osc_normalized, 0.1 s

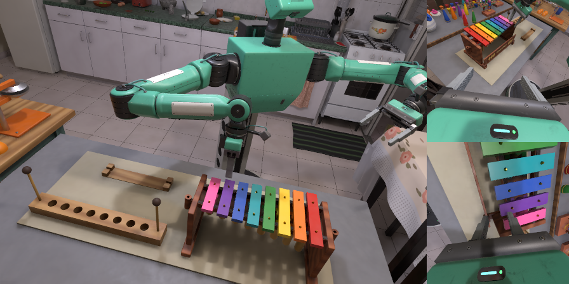R 503 -312 231, 24 -9 -97, 84 -48 25, 44. L 544 186 358, 6 -81 -59, -100 -7 0, 110. Base. Camera 1070 -603 811, -75 29 -60, 29 95 10

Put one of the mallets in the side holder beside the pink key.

[-0.041, -0.144, 0.003, 0.018, 0.008, 0.008, 0.20, 0.000, 0.000, 0.000, 0.000, 0.000, 0.000, -1.00, 0.000, 0.000, 0.000]
